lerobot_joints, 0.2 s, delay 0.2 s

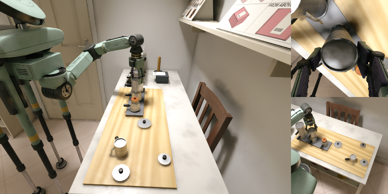R joints -87 108 70 101 -113 -105 101, 611 249 183, 0 0 -100, 86 -51 0, 66. Torso joints 557. Base. Camera 809 -613 584, -13 85 -52, 99 17 3
{"j1.pos": -87.0, "j2.pos": 108.2, "j3.pos": 69.7, "j4.pos": 100.6, "j5.pos": -112.5, "j6.pos": -105.3, "j7.pos": 100.8, "grip.pos": 55, "t1.pos": 557.0, "forward.pos": 0.0, "left.pos": 0.0, "turn_left.pos": 0.0}

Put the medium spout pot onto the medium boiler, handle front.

{"j1.pos": -87.2, "j2.pos": 106.8, "j3.pos": 70.5, "j4.pos": 102.1, "j5.pos": -111.3, "j6.pos": -104.5, "j7.pos": 100.3, "grip.pos": 48, "t1.pos": 557.1, "forward.pos": 0.0, "left.pos": -0.1, "turn_left.pos": 0.0}
